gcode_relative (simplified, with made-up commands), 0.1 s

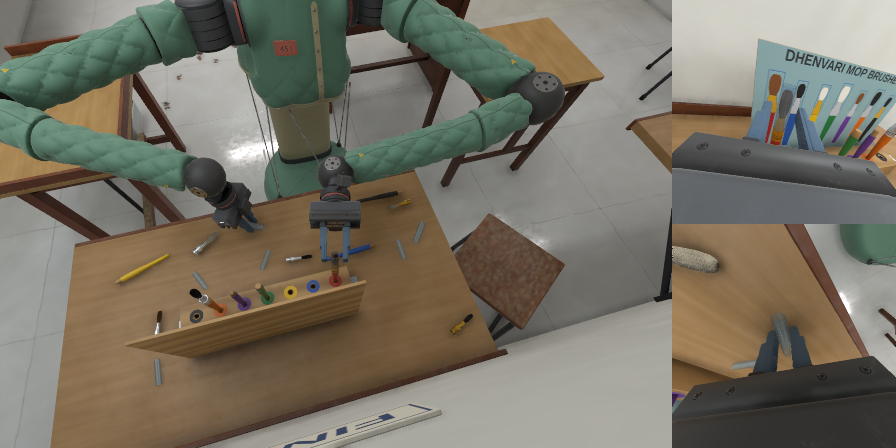R 587 -253 23, 14 23 -96, -89 46 -1, 18. L 796 -66 184, 97 -26 0, -26 -97 -1, 34. Base. Camera 1032 -122 807, -44 11 -89, 25 97 0

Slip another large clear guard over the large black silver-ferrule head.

T1 G91 G1 X4.5 Y-2.6 Z11.0 A-2.6 B-1.7 C2.1 S15.5
T2 G91 G1 X-7.1 Y3.3 Z-2.9 A1.9 B1.8 C-1.0 S33.6
